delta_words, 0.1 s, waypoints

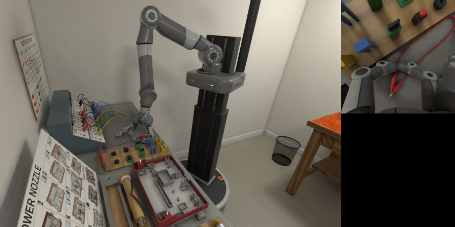R -144 603 876, -13 94 -33, -99 -9 15, 0, tips 0 -13 158, 30 125 157, 0 6 161, -30 125 157. Base. Camera 609, 3 43 90, 100 -6 0

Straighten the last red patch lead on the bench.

R up 4 away 1 open 1t500505497i500488510m500488493r500488510 B500500500
